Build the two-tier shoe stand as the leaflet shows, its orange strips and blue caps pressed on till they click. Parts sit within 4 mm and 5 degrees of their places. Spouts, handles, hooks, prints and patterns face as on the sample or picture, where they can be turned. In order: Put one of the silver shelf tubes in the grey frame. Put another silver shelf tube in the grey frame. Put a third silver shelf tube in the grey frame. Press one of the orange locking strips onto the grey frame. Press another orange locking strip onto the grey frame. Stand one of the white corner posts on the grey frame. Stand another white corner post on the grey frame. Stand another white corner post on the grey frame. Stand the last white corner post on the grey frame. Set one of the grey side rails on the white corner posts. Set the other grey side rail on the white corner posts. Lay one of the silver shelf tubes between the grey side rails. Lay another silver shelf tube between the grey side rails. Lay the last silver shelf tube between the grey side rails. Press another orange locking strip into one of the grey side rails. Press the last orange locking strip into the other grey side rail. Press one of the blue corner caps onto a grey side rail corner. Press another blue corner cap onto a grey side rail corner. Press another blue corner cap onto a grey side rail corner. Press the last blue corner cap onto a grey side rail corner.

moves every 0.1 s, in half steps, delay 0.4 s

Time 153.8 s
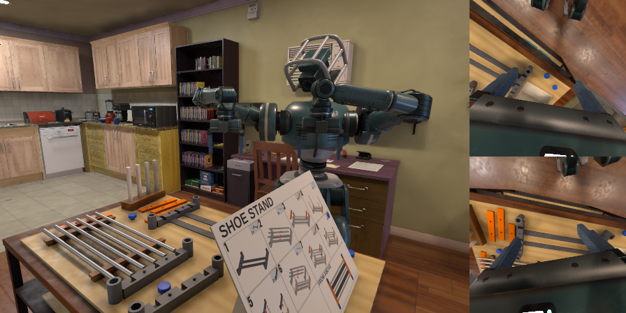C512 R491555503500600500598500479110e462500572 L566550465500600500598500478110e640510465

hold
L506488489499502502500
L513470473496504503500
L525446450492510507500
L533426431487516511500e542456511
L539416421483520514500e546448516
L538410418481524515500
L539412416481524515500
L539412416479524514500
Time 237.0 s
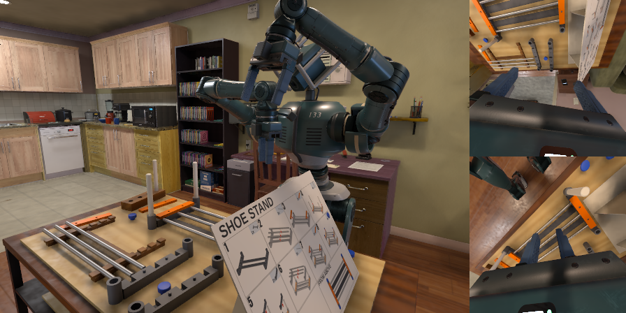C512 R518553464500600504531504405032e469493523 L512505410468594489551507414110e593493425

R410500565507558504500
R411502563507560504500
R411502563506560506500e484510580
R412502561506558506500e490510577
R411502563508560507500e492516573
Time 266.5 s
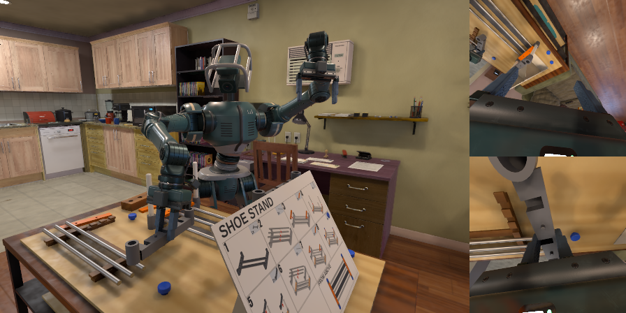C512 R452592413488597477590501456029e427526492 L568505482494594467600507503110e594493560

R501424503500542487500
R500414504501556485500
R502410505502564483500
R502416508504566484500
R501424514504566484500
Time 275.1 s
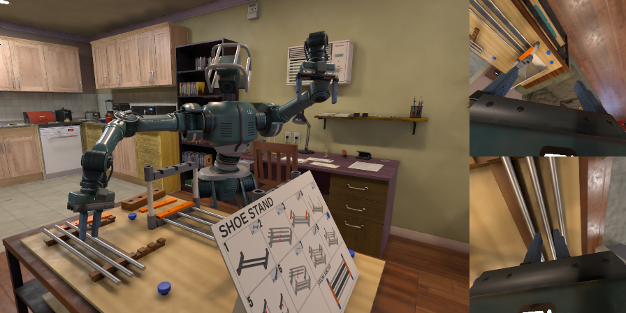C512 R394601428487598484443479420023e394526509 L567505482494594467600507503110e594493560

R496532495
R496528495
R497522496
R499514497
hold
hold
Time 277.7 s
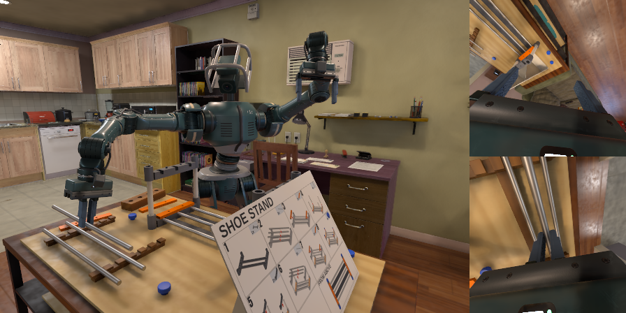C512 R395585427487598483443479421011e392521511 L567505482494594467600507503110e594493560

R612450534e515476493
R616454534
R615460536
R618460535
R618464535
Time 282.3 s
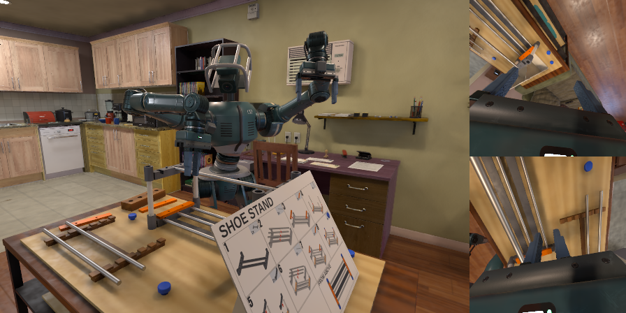C512 R459562448494597478442479421023e401509507 L567505482494594467600507503110e594493560

R383536459490496490500e457528541
R384536462491496488500e468528530
R384538462492498489500e477524526
R387542461491498491500
R389546462491498491500
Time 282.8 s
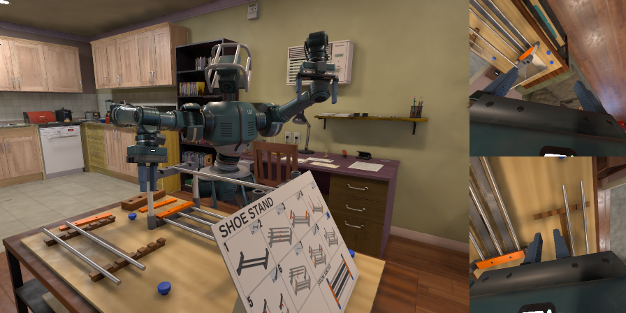C512 R429572437505596471443479421023e386519517 L567505482494594467600507503110e594493560

R392554464493498492500
R410570469492498493500
R429584475493498496500
R460576485496498498500
R485556494
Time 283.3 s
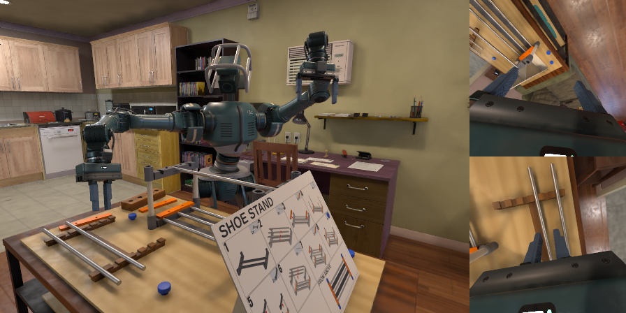C512 R400583427515592465442480421023e383525520 L567505482494594467600507503110e594493560

R500530500
hold
hold
R500500500
R501502498
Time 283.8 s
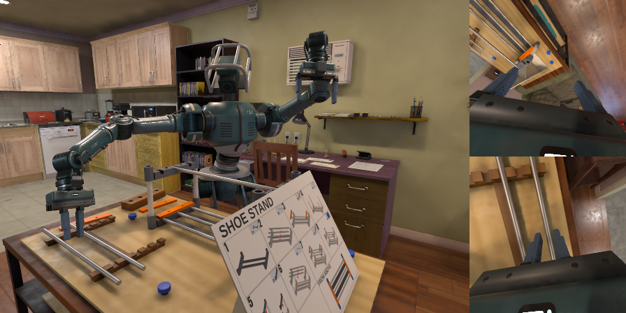C512 R388600423519591463443479421023e387530515 L567505482494594467600507503110e594493560

R503512495
R506524489
R507530488
R507528488
R503520490
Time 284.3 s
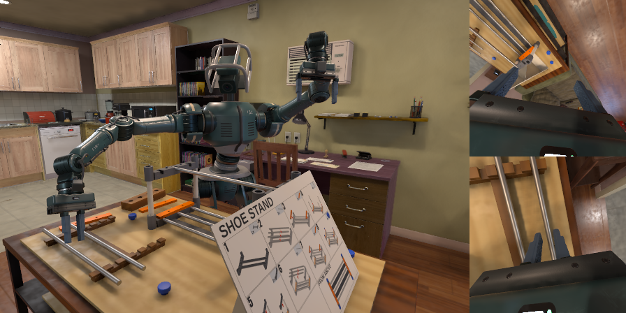C512 R388601422519591462443479421023e387531515 L567505482494594467600507503110e594493560

R503512495
R501504498
hold
R500500500500500500477
R500500500
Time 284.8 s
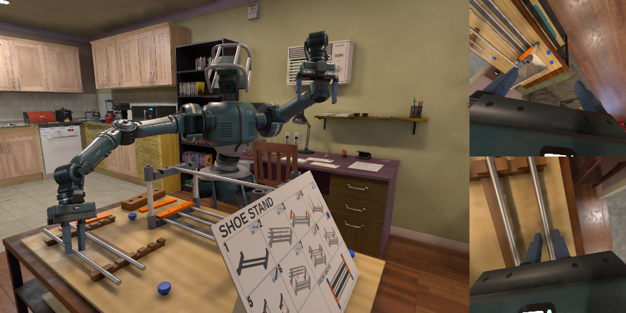C512 R389607420519591463443479421023e392534511 L567505482494594467600507503110e594493560

hold
hold
hold
hold
R500474500
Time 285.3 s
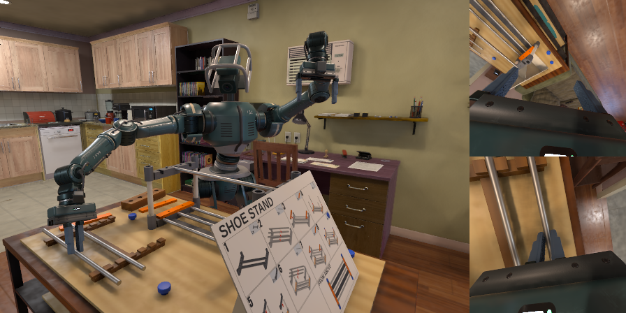C512 R389607420519591463443479421011e392534511 L567505482494594467600507503110e594493560

R500446500
R506420501
R518408505e481458519
R544408511
R572412519
R592422523
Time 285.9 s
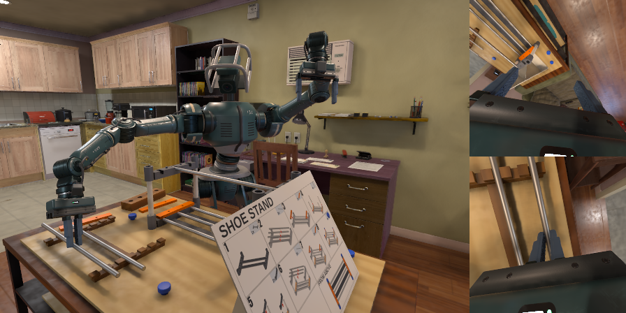C512 R389598420518591462443479421011e389530513 L567505482494594467600507503110e594493560

R603428524
R607436525
R609438525
R611440526
R611444526e517472486
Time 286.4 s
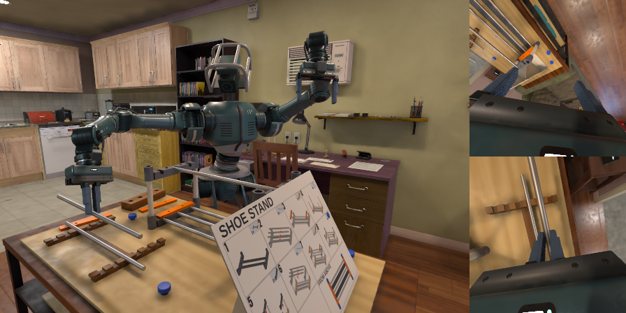C512 R408577424518591462443478421011e384522519 L567505482494594467600507503110e594493560

R611446526e525466479
R611446526e531462476
R611448526
R613450527
R614454528
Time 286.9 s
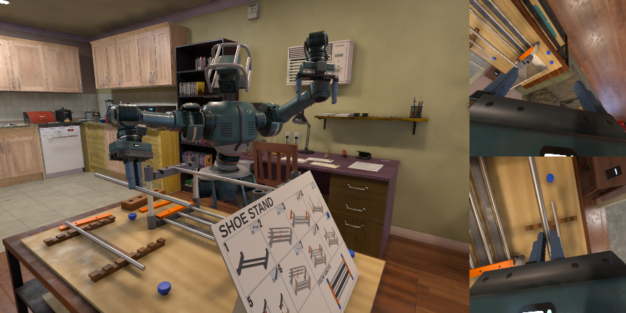C512 R436561431518591462443478421011e387516516 L567505482494594467600507503110e594493560

R613464527
R603494524
R584528521e543486476
R551546512e525498484
R520544504
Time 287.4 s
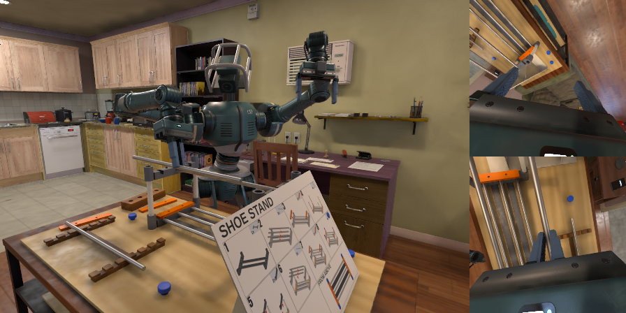C512 R465549439518591462443478421011e399507509 L567505482494594467600507503110e594493560

R502528501
R497510501
hold
R500500500
R500502500
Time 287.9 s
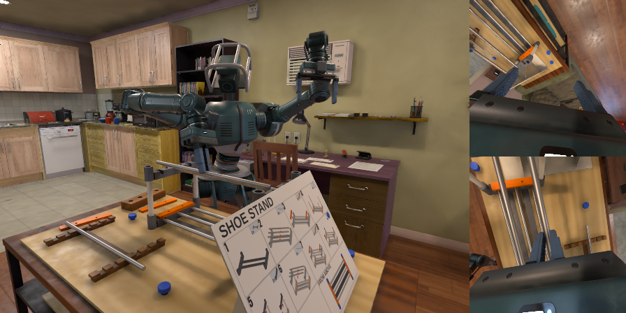C512 R477558442518591462443478421011e405506505 L567505482494594467600507503110e594493560

R500510500
R500518500
R500524500
R498524499
R498520499499500497500
R500516500
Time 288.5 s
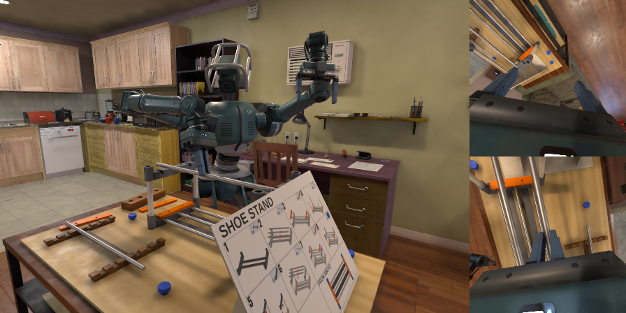C512 R477559442518591462443478421011e405507505 L567505482494594467600507503110e594493560

R500510500500500500500
hold
hold
R500502500500500500512
hold
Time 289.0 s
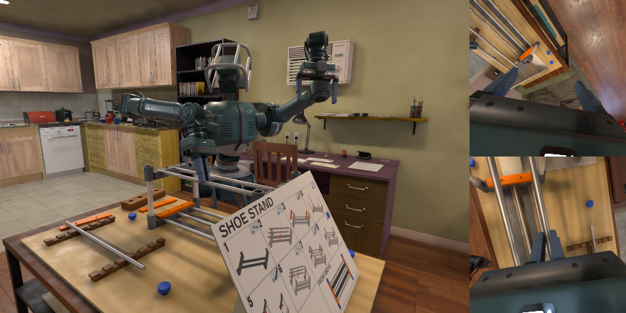C512 R477565442520590462443479421011e404509504 L567505482494594467600507503110e594493560

hold
R500498500
R498492504
R496482507
R493472512
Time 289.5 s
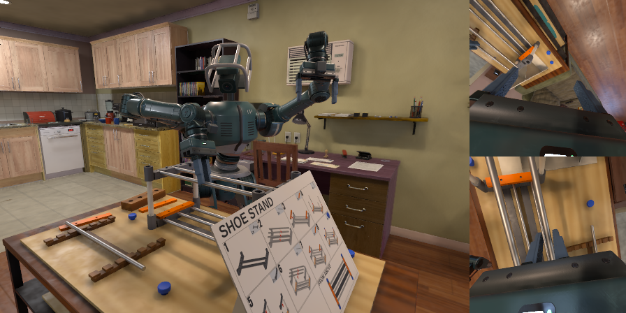C512 R477565442519590462443479421023e404509504 L567505482494594467600507503110e594493560

R491464516
R488450514502500501500
R478434511505500503500
R453450502509502505500e487484516
R421494494511502506500e470504522
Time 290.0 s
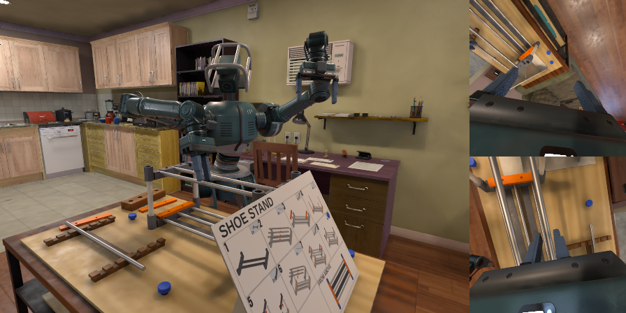C512 R476561443519590462443479421023e402508506 L567505482494594467600507503110e594493560

R398536486513502505500e461524522
R391558483515502506500
R394566485516500509500
R400566487518500510500
R398568486518502510500
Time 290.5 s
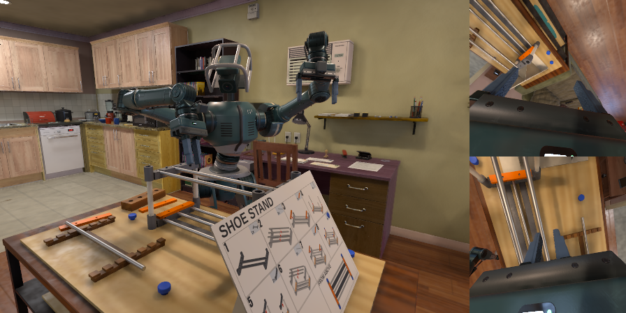C512 R463552444516593467442482420023e396508511 L568506482494594467600507503110e594493560

R398570486518502510500
R398570486518502510500
R399570484516502509500
R404570484516502509500e510514490
R403572486514502508500e515512485
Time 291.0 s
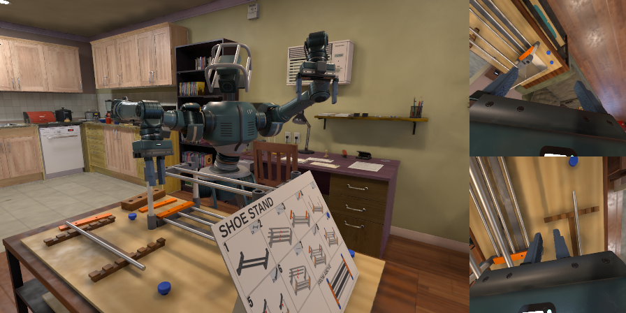C512 R437569440509598482443490419023e390516513 L567505482494594467600507503110e594493560

R407572486512502507500e519524478
R410574485511502506500e523532478
R429570488507500504500e524532477
R459556491
R482536495
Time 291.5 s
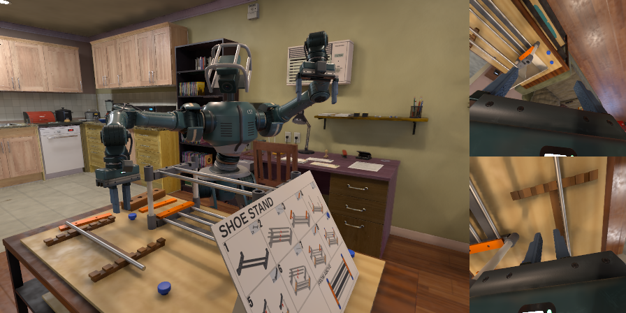C512 R411587436502600496442498419023e393521510 L567505482494594467600507503110e594493560

hold
hold
R500500500
hold
R499508502
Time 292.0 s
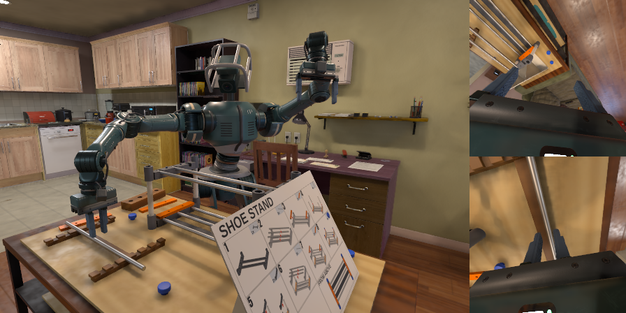C512 R398602434500600500442500419023e397527506 L567505482494594467600507503110e594493560

R500520500
R500528500
R501532498
R500526500
R500518500
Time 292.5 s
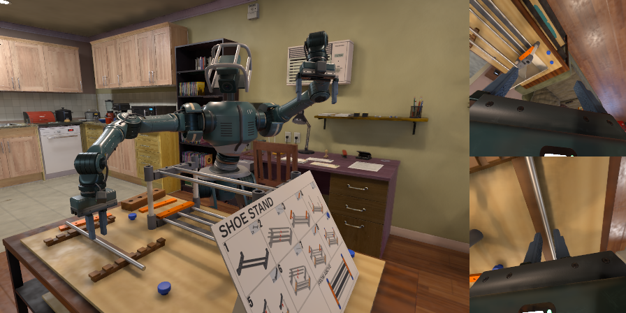C512 R398603434500600500442500419023e397527506 L567505482494594467600507503110e594493560

R500508500
hold
hold
R500500500500500500477
hold
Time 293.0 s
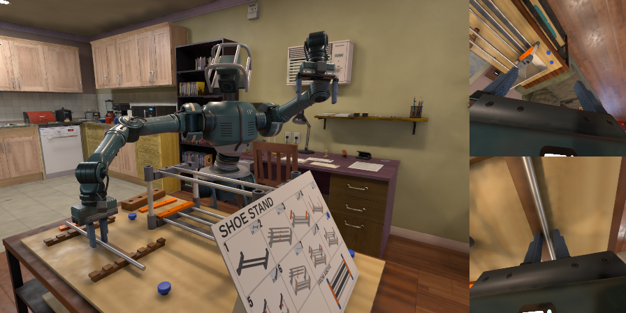C512 R398609434500600500442500419023e399530505 L567505482494594467600507503110e594493560

hold
hold
hold
hold
hold
hold
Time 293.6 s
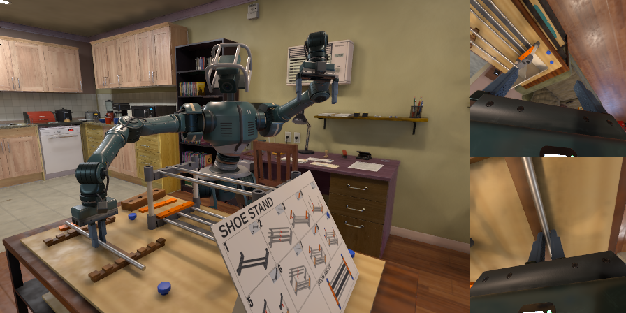C512 R398609434500600500442500419011e399530505 L567505482494594467600507503110e594493560

R500474500 L500486500
R500448500 L500474500
R500434500 L499468502
R499442502 L499472502
R500464500 L500484500
R500486500
hold
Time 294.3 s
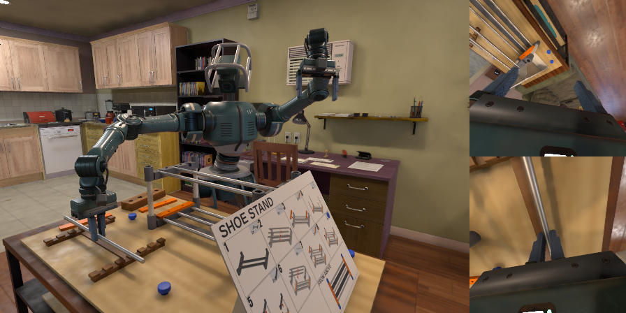C512 R398601434500600500442500419011e397527506 L567501482494594467600507503110e591491560

hold
B500500495
B500500482
B499500463
B499500447
B499500438
